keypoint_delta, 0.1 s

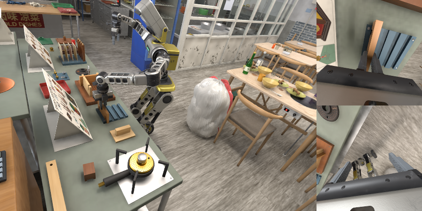R -297 528 1641, 0 100 0, 13 0 99, 110. L -238 728 928, 0 100 0, 83 0 55, 13. Base. Camera 1603, 9 58 81, 99 -16 0

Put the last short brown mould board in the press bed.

R500500500 L500469500489500493511500507 B500500500
